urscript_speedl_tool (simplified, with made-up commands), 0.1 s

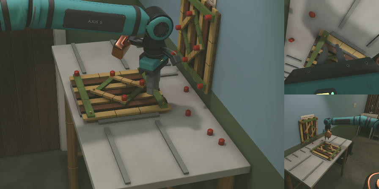R 64 762 1299, 1 100 3, -49 3 -87, 26. Camera 853, 2 52 85, 100 -4 0

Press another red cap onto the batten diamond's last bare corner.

speedl(in_tool([0.229, -0.084, 0.032, 0.06, -0.02, 0.00]), a=5)
rq_move(195)
